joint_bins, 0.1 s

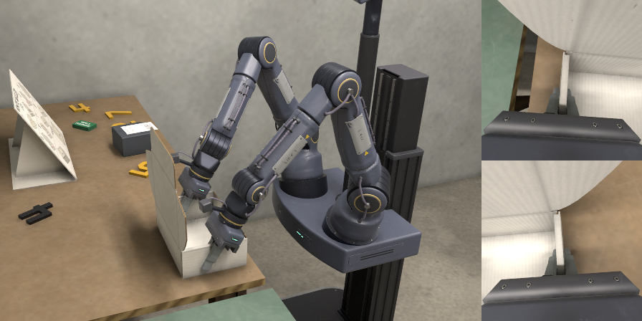R joints -36 39 -10 102 -52 32 69, 527 -24 30, 50 -1 -87, -2 -100 0, 10. L joints -34 30 -43 110 10 16 -14, 534 226 29, 50 -1 -87, -2 -100 0, 10. Torso joints 403. Base. Camera 905 1285 844, -36 -83 -43, -92 39 2

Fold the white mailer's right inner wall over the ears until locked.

128 129 127 128 127 127 129 18 129 129 129 128 128 127 128 19 128 128 128 128
